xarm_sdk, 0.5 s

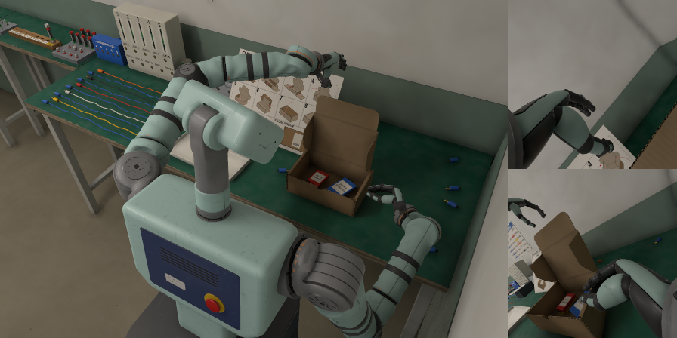R 513 -189 117, 3 97 -26, 100 -4 0, 3, tips 13 32 104, 18 47 105, 4 48 105. L 707 19 341, 43 -11 -90, -87 20 -44, 56, tips 13 -5 104, 18 -73 106, 3 -73 105. Base. Camera -354 -361 1037, 60 40 -70, 51 -86 -5
right.set_servo_cartesian([513.1, -189.0, 116.5, -179.4, -75.1, 87.4])
right.set_gripper_position(36)
right.move_thumb(12.9, 31.6, 104.0)
right.move_index(17.6, 47.2, 105.2)
right.move_middle(3.6, 48.1, 105.2)
left.set_servo_cartesian([706.5, 19.3, 341.3, -153.8, -0.4, -103.2])
left.set_gripper_position(587)
left.move_thumb(12.9, -5.1, 104.2)
left.move_index(17.8, -73.3, 105.6)
left.move_middle(3.4, -73.3, 105.2)
base.move(0.0, 0.0, 0.0)

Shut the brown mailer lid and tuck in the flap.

right.set_servo_cartesian([516.7, -128.0, 89.6, -179.5, -76.0, 88.1])
right.set_gripper_position(65)
right.move_thumb(13.0, 29.9, 104.4)
right.move_index(17.7, 48.1, 105.5)
right.move_middle(3.6, 48.2, 105.4)
left.set_servo_cartesian([705.4, -58.8, 304.4, -153.1, 0.2, -103.4])
left.set_gripper_position(591)
left.move_thumb(13.0, -4.8, 104.2)
left.move_middle(3.4, -73.4, 105.2)
base.move(0.0, -0.1, 0.0)
